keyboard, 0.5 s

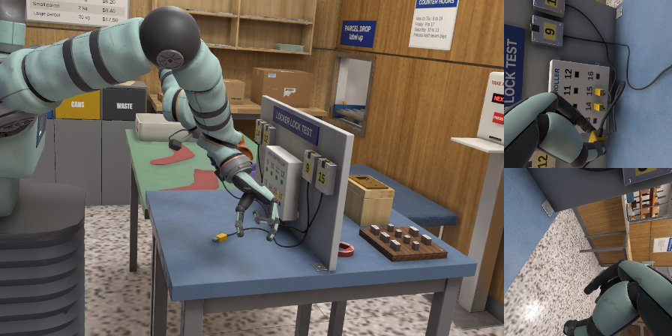R 36 365 861, -8 85 -52, 99 0 -15, 27, tips 13 12 104, 13 67 105, 5 36 62. L -46 329 1189, 5 85 53, -99 0 11, 5, tips 13 -25 104, 13 -48 105, 6 -38 53. Base. Camera 1338, 2 27 96, 100 -8 0

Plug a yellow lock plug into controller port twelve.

L> d29 r2 s32 e35 x5
